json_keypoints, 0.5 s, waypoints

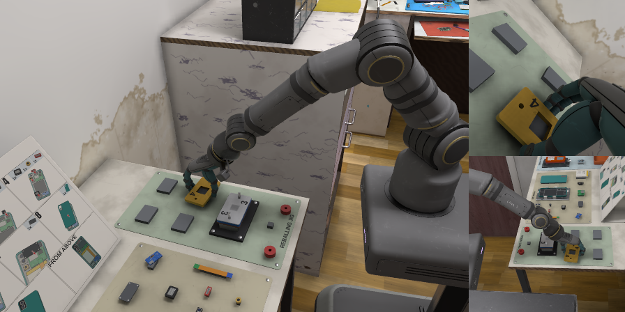R 564 49 17, 0 0 -100, 98 -22 0, 50, tips 13 8 105, 18 70 105, 4 70 105. Base. Camera 309 728 660, 19 -78 -60, -98 -21 -4
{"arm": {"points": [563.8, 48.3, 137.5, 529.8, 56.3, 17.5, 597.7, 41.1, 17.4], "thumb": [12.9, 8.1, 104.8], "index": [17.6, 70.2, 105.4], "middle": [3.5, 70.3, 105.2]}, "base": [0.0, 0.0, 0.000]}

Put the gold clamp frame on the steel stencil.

{"arm": {"points": [561.8, 49.9, 163.0, 535.7, 55.9, 42.9, 589.0, 44.3, 43.1], "thumb": [13.9, 25.6, 102.7], "index": [17.6, 59.2, 104.3], "middle": [3.5, 61.4, 104.2]}, "base": [-0.2, 0.0, 0.000]}
